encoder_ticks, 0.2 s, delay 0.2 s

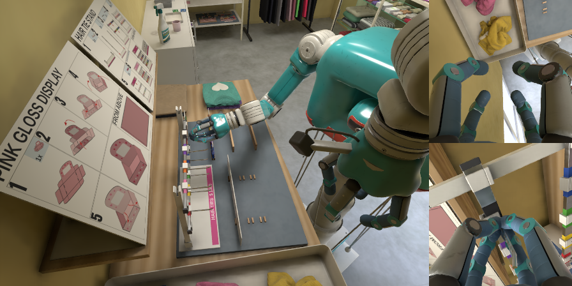R joints 6 23 -14 129 -27 -74 -70, 488 -355 282, 88 -39 -29, 26 88 -41, 0, tips 0 -6 123, 7 0 123, 0 7 123, -7 0 122. L joints 114 41 -75 62 -67 109 -40, 502 142 552, 0 0 -100, 0 -100 0, 42, tips 0 28 123, 28 0 123, 0 -28 123, -28 0 123. Torso joints 566. Base. Camera 750 185 861, -37 -58 -72, -82 57 -3
2114,2304,1888,3518,1740,1200,1250,0,0,-6,123,7,0,123,0,7,123,-7,0,122,3347,2510,1196,2754,1282,3287,1593,42,0,28,123,28,0,123,0,-28,123,-28,0,123,566,0,0,2048

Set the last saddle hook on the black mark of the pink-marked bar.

2111,2305,1887,3512,1738,1208,1254,0,0,0,120,2,2,121,0,-2,118,-2,2,121,3346,2510,1196,2754,1282,3287,1592,42,0,28,123,29,0,123,0,-29,123,-29,0,123,566,0,0,2048
